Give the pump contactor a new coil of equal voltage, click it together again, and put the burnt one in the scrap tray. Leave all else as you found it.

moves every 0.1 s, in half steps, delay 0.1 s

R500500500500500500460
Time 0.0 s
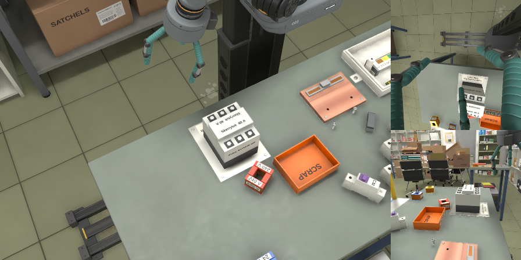C559 R475712428472596504529504595128e537630466

R503500497500500500460
R508500491500498500460
R521500475498494501460
R538502453496490501461
R553506434494486502500
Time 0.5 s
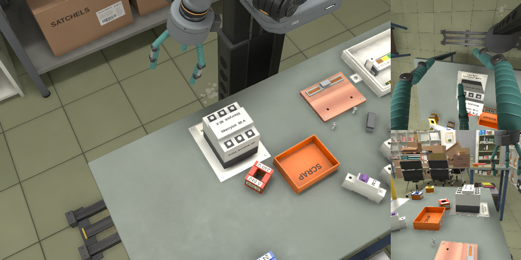C559 R478712424472596502527506596105e538630465

R566510421492484500500
R570512414492482500500
R570514414492482502500
R568516416492482502500
R569516418492482502500
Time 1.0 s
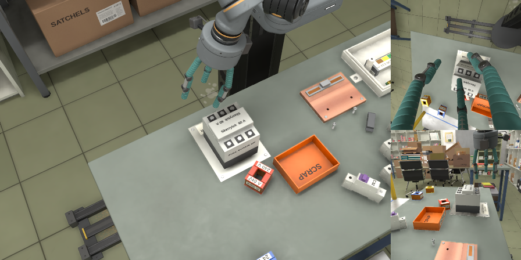C559 R496715402471595492512512599079e544631460

R556512430492484502500
R540510448492488502500
R522506470
R509504489498496499500
hold
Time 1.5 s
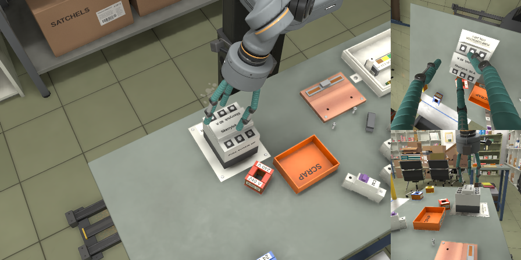C559 R508718388470594485501516599079e549632453

hold
R500500500
hold
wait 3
R500506500
R502512501
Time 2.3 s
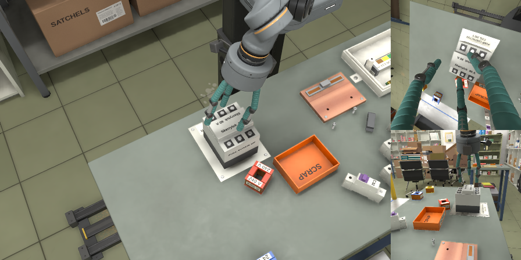C559 R508718388471594484500517599079e549632453

R502526501
R502536501
R501540502
R501536502
R498524501
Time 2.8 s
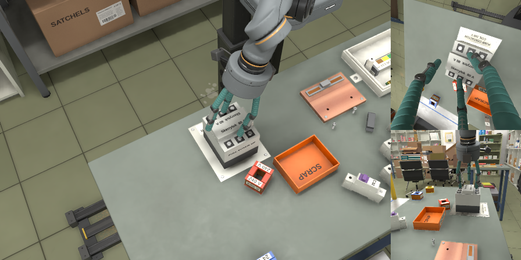C559 R508727389471594484500517599079e549632451

R500512500501500502475
hold
R501504502
hold
R496504501
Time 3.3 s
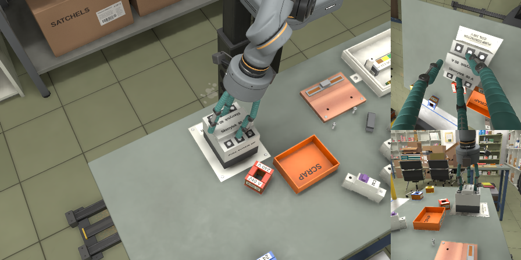C559 R509729389470594484500517599066e549633450

R497500497
R497492497
R497474497
R497450497
R498436501500500500500
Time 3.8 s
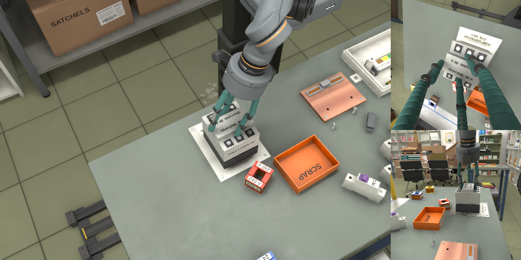C559 R508725389470594484500516599064e549633451

R500434500
R500438500
R504448501
R521464508
R543480516
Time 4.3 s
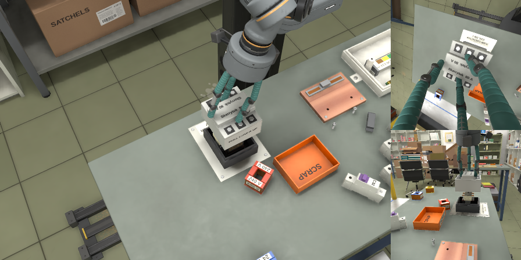C559 R509710389471594484500517599064e550631456

R571492528
R595498536
R607508541
R605520541
R586542534
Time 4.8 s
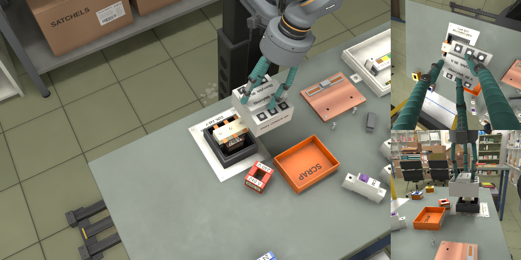C559 R531709398470594483500518598064e561629466

R564562524
R536578514
R514584506
R503576503
R501560502
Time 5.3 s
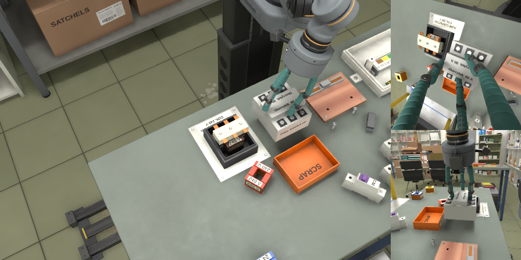C559 R543728402470594484500517599064e567629467

R500536500
R500516500500500500500
hold
R500500500
R500500500
hold
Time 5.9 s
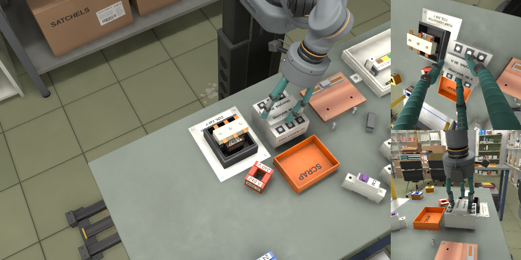C559 R543735402471594484500517599064e567630461

hold
R502504501
R502512501
R502520501
R501524502
R501520502
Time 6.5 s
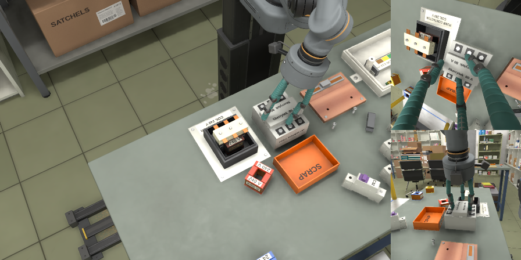C559 R544738402471594484500517599064e567630460

R500514500
hold
hold
R500512500500500500515
hold
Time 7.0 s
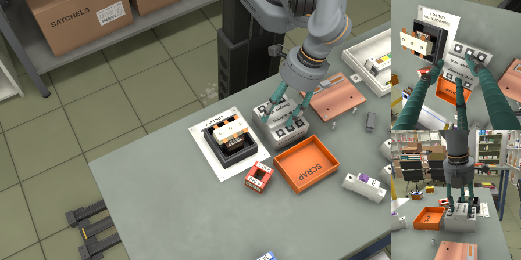C559 R544740403471594484500517599064e568630458

hold
hold
R501506502
R501500502
R501492502
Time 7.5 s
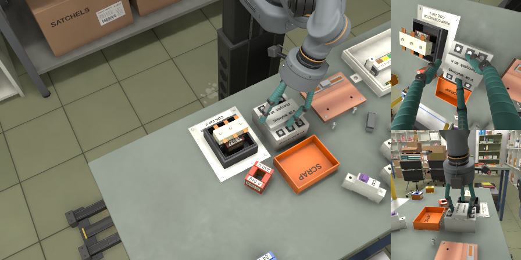C559 R544740402471594483500517598077e567631458

R500470500
R498450499500504500500
R495448497497512497500
R492460494491524492538
R486476490488536487500
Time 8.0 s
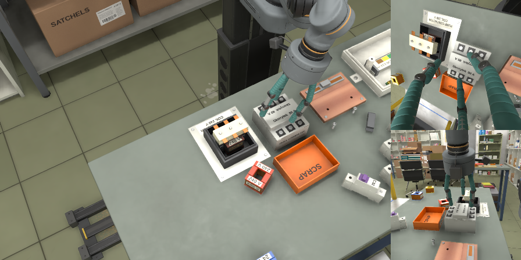C559 R544732403471594484504518598079e567630464

R481492487485544484500e495500497
R479500486484548482500
R481500485486550481500
R479500487486550481500
R479500487486550481500
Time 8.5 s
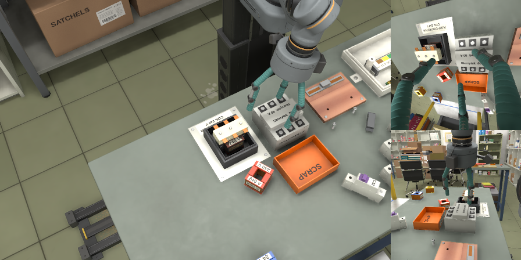C559 R539728399479596482545526585110e565630464

R479500487488550481500
R481500487488550481500
R481500487490550480500
R481500487490550480500
R479500486490550480500
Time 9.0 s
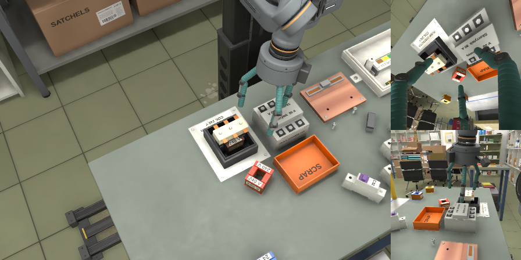C559 R534729396487597479583522551117e560630461

R479500487492550480500
R481500487494550479500
R481500487494550479500
R479500486494550479500
R479500487495550478500
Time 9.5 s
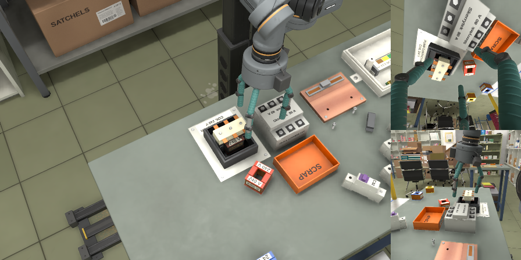C559 R528729392496597476600506505117e555631457

R481500487497550478500
R481500487497550478500
R481500487497550478500
R479500486499550477500
R479500486501548477500
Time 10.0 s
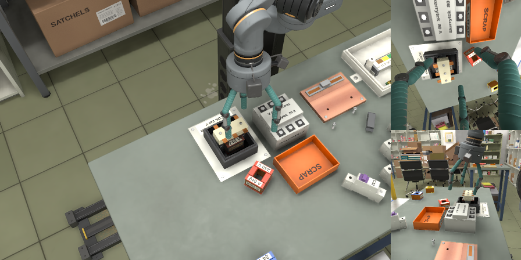C559 R523729389504596474590485459117e549632453

R479500487501548477500
R481500487501550477500
R481502487502548479500
R484506490503538482500
R488508493502526487500
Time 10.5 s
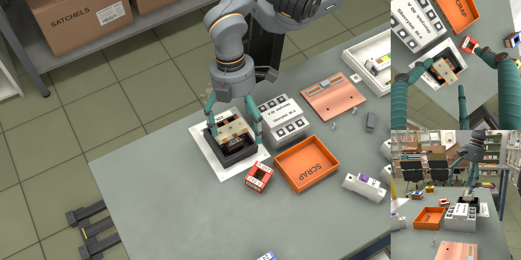C559 R517729385513595472557469424117e541635449

R494508495500514492500
R498504499499506498500
R500502500
hold
R502502499
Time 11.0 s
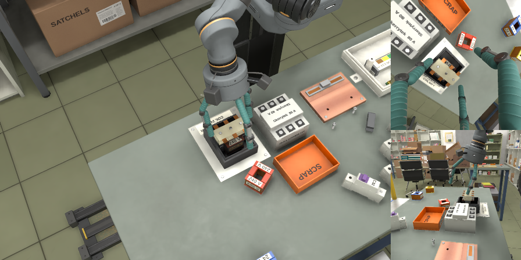C559 R516730384515594471544467417117e538636447

hold
hold
hold
R498504501
R498510501
R497518503499500498500
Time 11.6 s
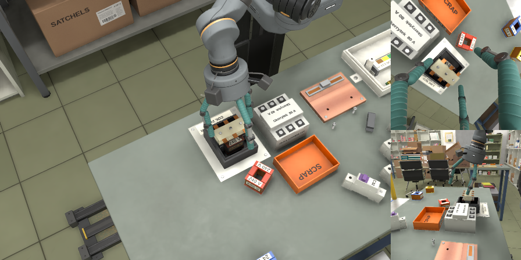C559 R516731384515594471545467417117e539636447

R497526503
R497528503
R500526500
R502518499
R502510499500500500484
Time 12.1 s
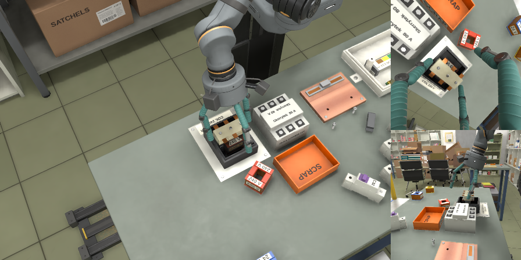C559 R515737385516594470544466417117e536638445

hold
R498502501
hold
R500500500
R500496500
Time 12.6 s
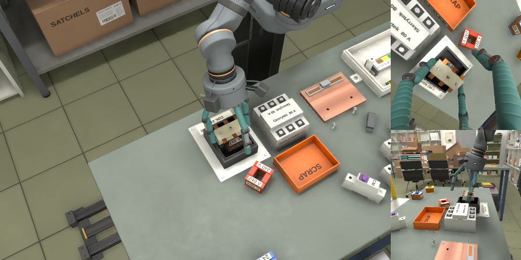C559 R515738385516594470544466417104e536638445

R500488500
R500468500500500500507
R496452499500502500500
R478448496501508502500
R456456493500514500500
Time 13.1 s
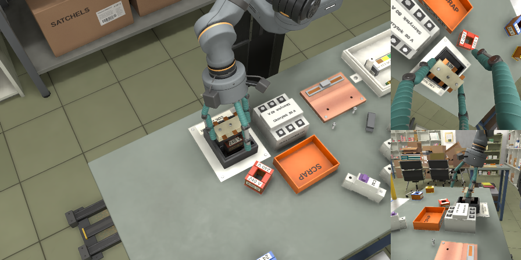C559 R515732385516594470544466417104e537637447

R427474487502524499500
R402492482502532499500
R391508479500536500500
R389524480498538501500
R392544481497538503500
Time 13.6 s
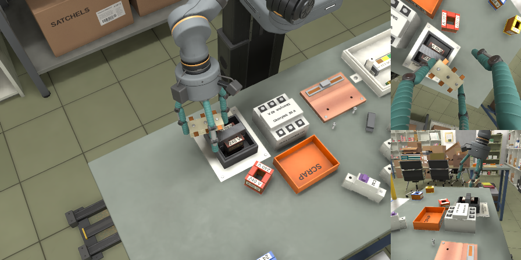C559 R495727381509595469523468408104e527640444

R400564482497534503500
R424576486497526503500
R450580492499518502500
R476570497
R496556499499502502500
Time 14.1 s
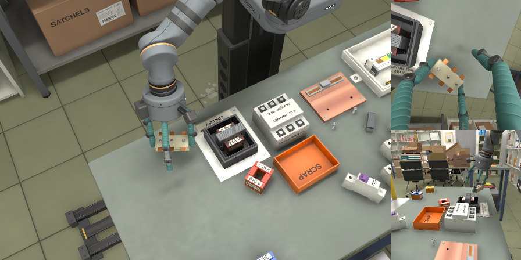C559 R472744377500594467498467406104e513651438

R502534499
R502516499
R502506499
hold
hold
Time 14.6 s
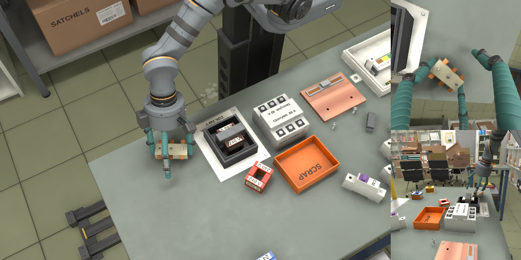C559 R471752377499594466497466406104e511655436

hold
hold
R500508500
R501516502500502500500
R501516502
R500512500
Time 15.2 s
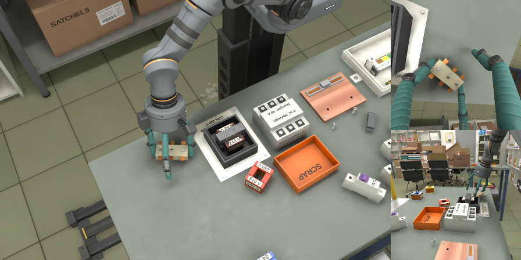C559 R471755377499594466496466406104e511656436

R500508500
R500508500500500500512
hold
R500506500
hold
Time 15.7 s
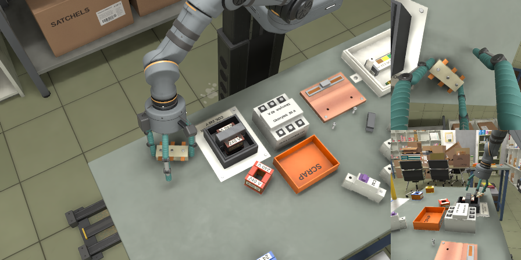C559 R471756377499594466496466406113e511656435

hold
R501494502
R501486502
R498462501
R500438500
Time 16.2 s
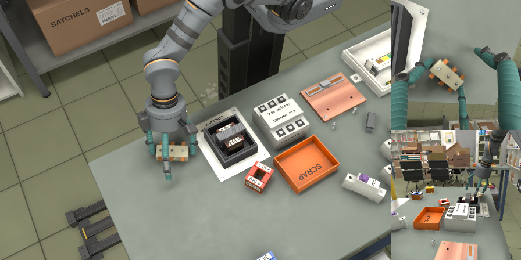C559 R471754377499594466496466406116e511656436

R504422501499504498500
R513418502500512494491
R526430504502524487500
R540446507503538482500
R550472508504546478500
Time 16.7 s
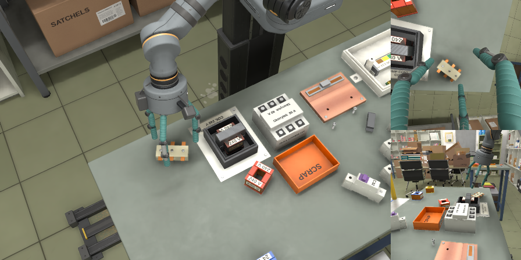C559 R475734378500594467482467407108e516648440

R555490508503548476500
R553498509503550476500
R553500509503550476500
R555500508505550475500
R555500510508550477500
